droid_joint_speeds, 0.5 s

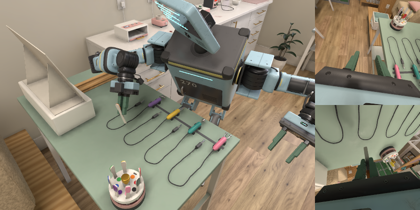R joints 117 47 -60 123 -110 91 -111, 537 -168 137, 56 20 -80, -8 98 19, 11. L joints 123 97 -66 124 -80 60 5, 475 401 172, 68 -32 -65, -43 -90 0, 47. Torso joints 306. Base. Camera 1007 271 685, -67 -39 -63, -50 86 0

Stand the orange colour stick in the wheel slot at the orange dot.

[0.26, -0.90, -0.36, -0.82, -0.47, 0.17, 0.14, 1.00, 0.00, 0.00, 0.00, 0.00, 0.00, 0.00, 0.00, 0.57, 0.000, 0.000, 0.000, 0.000]
